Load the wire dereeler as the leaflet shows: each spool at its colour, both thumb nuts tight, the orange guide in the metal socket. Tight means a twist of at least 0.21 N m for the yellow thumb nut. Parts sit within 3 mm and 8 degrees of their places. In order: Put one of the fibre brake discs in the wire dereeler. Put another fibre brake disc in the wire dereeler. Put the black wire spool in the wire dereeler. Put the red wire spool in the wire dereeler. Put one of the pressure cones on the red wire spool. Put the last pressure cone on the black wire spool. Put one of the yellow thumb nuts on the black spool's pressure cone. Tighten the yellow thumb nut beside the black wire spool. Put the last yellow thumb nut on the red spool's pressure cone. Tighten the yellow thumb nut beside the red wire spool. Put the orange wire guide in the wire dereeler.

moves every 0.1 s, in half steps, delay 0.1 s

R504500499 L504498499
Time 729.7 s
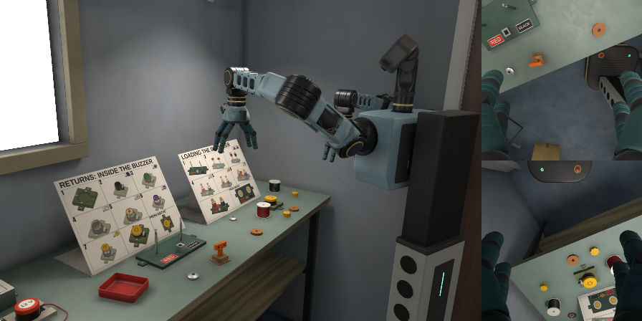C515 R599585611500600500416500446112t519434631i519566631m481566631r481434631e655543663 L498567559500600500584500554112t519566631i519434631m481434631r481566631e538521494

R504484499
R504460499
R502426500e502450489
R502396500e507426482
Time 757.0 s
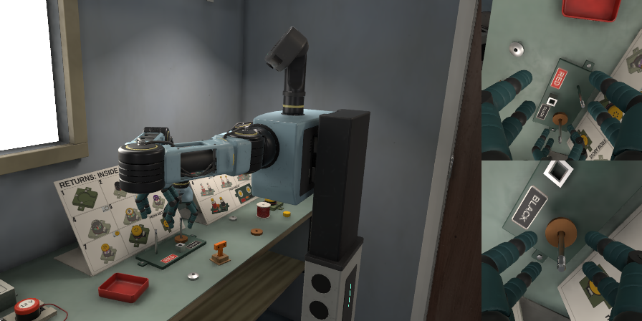C515 R452632562499600500400499491054t519465631i519534631m481534631r481466631e508565616 L445611517500600499401500517053t519534631i519465631m481465631r481535631e448554444

R574422589500512498500 L578564617t500493499i500506499m500506499r500494499e435510627
R590454609500514498500 L586564610t500499499i500502499m500502499r500498499e447512635
R597478620500516498500 L595564602i500501500m500501500r500499500
R601496621502516498500 L602562594t500502500m500499500r500501500
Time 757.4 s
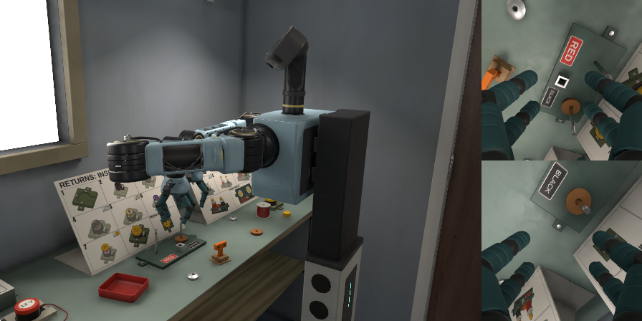C515 R461620572499600500400499496061t519461631i519538631m481538631r481462631e515560627 L455620533500600499401501517045t519530631i519469631m481469631r481531631e440555460

R601504623501516496500 L609560589
R601510621501516496500 L614560582
R601514623499518496500 L618558575
R603514623500518498500 L619556567
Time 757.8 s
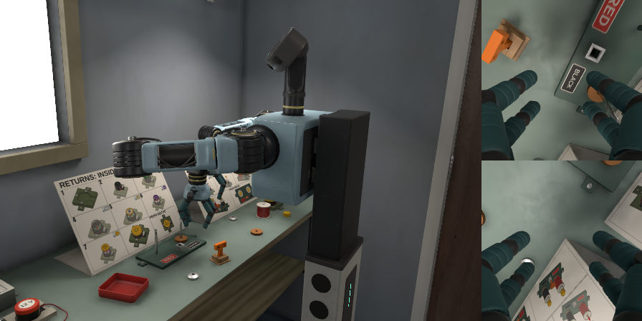C515 R478620594499600500400499505061t519461631i519538631m481538631r481461631e539560645 L472631549500600499401500517048t519532631i519468631m481468631r481532631e436563487

R603514623502518498500e650490546 L615552559
R600514617502516498500 L601544548
R593514610502514498500 L583534537
R581512594502514498500 L553522522
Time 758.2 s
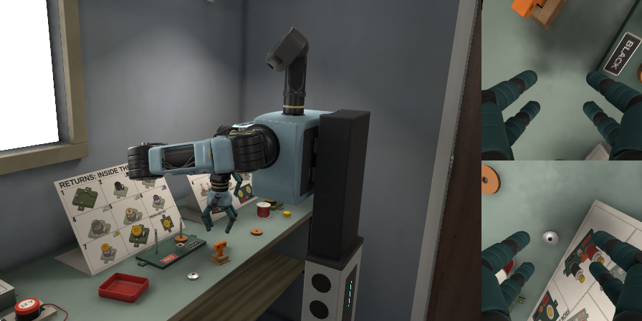C515 R491622610499600500401499513061t519461631i519538631m481538631r481461631e556559651 L488638557500600499401500517048t519532631i519468631m481468631r481532631e440568501

R564510575502512498500 L529512511
R542504549
hold
R510500508
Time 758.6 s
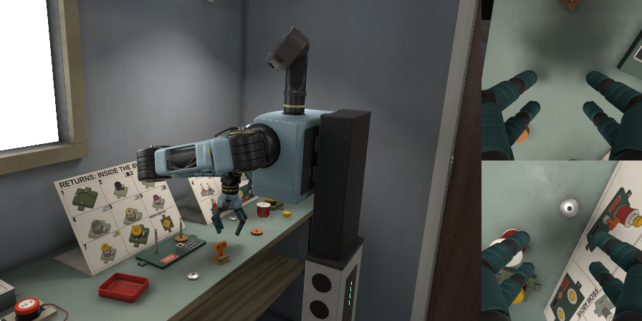C515 R503624624500600500402500520061t519461631i519538631m481538631r481461631e574558651 L494641560500600499401500517048t519532631i519468631m481468631r481532631e442571507

hold
hold
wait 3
R499498496 L499500496
L497500494
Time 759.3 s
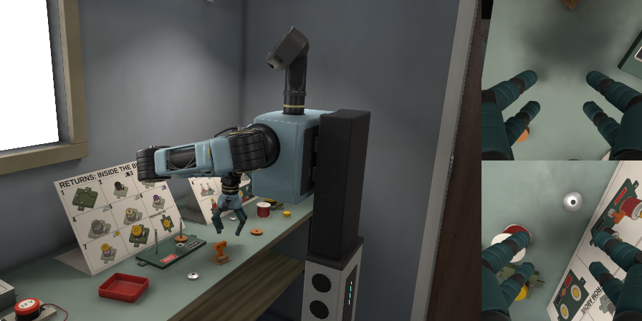C515 R503624625500600500402500520061t519461631i519538631m481538631r481461631e574558651 L494641560500600500401500517048t519532631i519468631m481468631r481532631e442571507

hold
hold
hold
hold
B499497500
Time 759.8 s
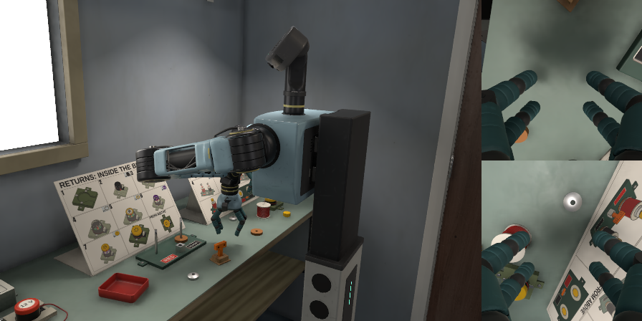C515 R503624625500600500402500520061t519461631i519538631m481538631r481461631e574558651 L494641560500600500401500517048t519532631i519468631m481468631r481532631e442571506

B497487500
B494472500
B491459499
B488450499
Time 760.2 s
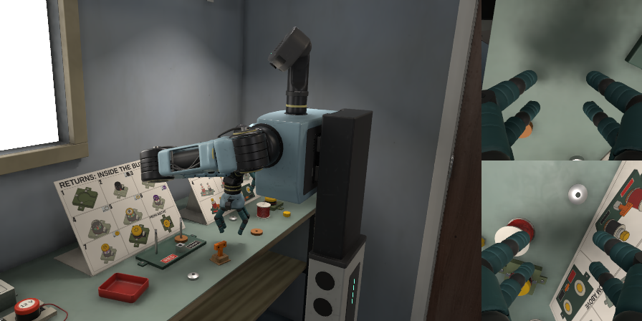C515 R509624631501600501402500520061t519461631i519538631m481538631r481461631e581558658 L500642566501600500401501517048t519532631i519468631m481468631r481532631e449571513

B487447499
B488449500
B490456499
B493467499
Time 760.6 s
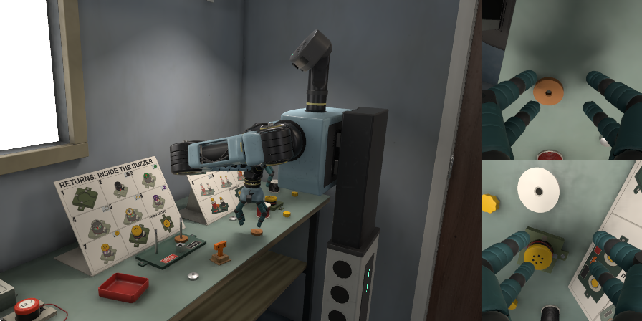C515 R525624646500600500402500521061t519461631i519538631m481538631r481461631e593558670 L515641581500600499401500517048t519532631i519468631m481468631r481532631e461571525

L497500494502500500500 B496481500
hold
hold
L499500494
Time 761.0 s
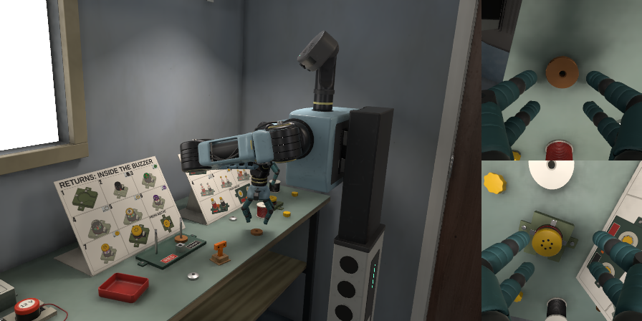C515 R529624650500600500402500521061t519461631i519538631m481538631r481461631e599558677 L519641586500600500401500517048t519532631i519468631m481468631r481532631e468571531

hold
hold
hold
hold
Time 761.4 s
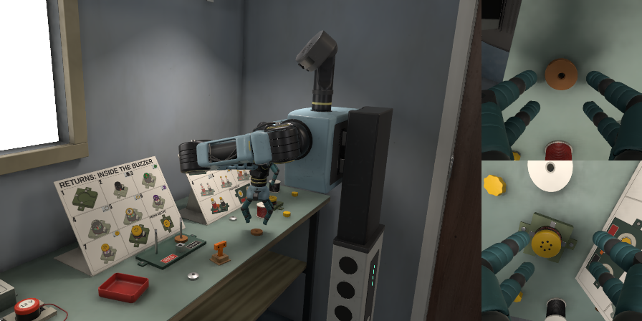C515 R529624651500600500402500521061t519461631i519538631m481538631r481461631e600558677 L520642586500600500401500517048t519532631i519468631m481468631r481532631e468571532

hold
L499514494
L499528494
L501546494
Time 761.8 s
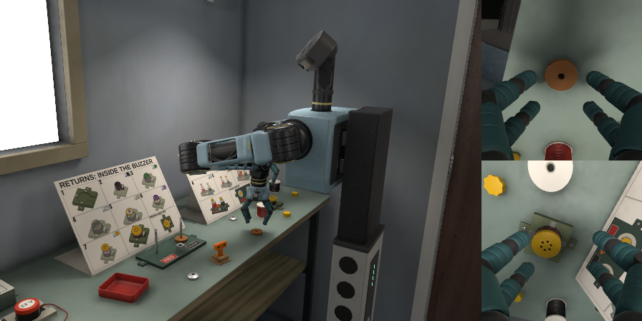C515 R529624650500600500402500521061t519461631i519538631m481538631r481461631e600558677 L519643586500600500401500517048t519532631i519468631m481468631r481532631e468572532

L499554494
L499552496
L499544496
hold
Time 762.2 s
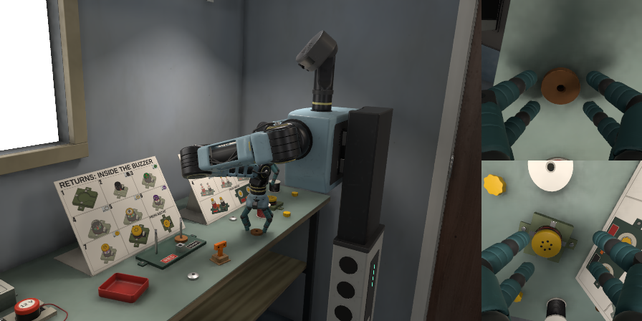C515 R529624650500600500402500521061t519461631i519538631m481538631r481461631e600558677 L519651585500600500401500517048t519532631i519468631m481468631r481532631e469576531

L502514498
hold
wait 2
Lt500494500i500506500m500506500r500494500
Lt500488500i500512500m500512500r500488500
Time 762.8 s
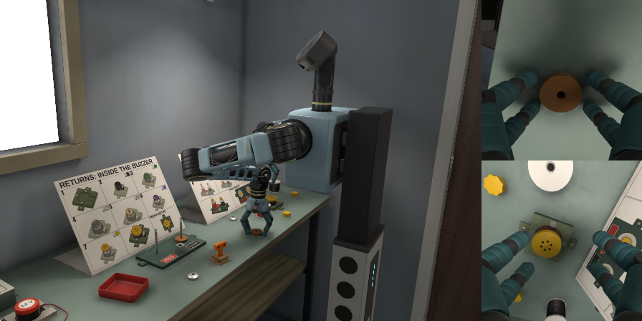C515 R529624650500600500402500521061t519461631i519538631m481538631r481461631e600558677 L519653585500600500401500517048t519532631i519468631m481468631r481532631e469577531

Li500512500m500512500r500488500
Lt500498500i500503500m500502500r500498500
Lt500497499i500507498m500507498r500494498
Lt500492497i500512496m500515495r500487495
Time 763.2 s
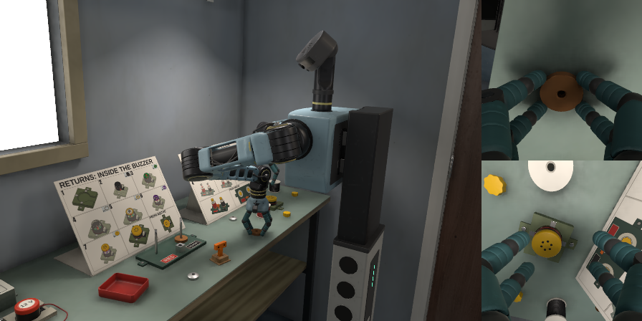C515 R529624650500600500402500521061t519461631i519538631m481538631r481461631e600558677 L520653585500600500401500517029t519522631i519477631m481476631r481523631e469577531

L499498496500498500500t500488496i500517494m500520493r500481493
L495482495500492500500
L486466489500484500500m500516494
L462452475500472500500
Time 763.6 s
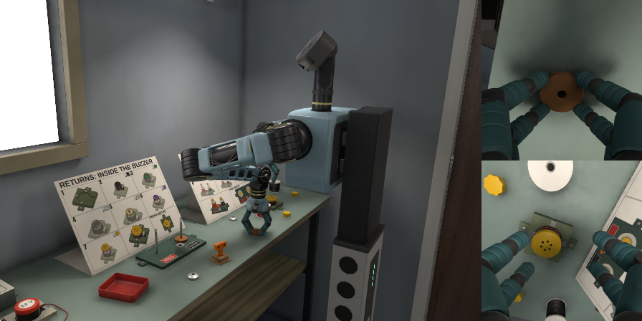C515 R529624650500600500402500521061t519461631i519538631m481538631r481461631e600558677 L519652585500600500401500515024t519520630i519480630m481480630r481521630e469576530

L437448459500462500500
L412450444500454500500
L396452435500450500500e471456383
L387454430500448500500e480454374
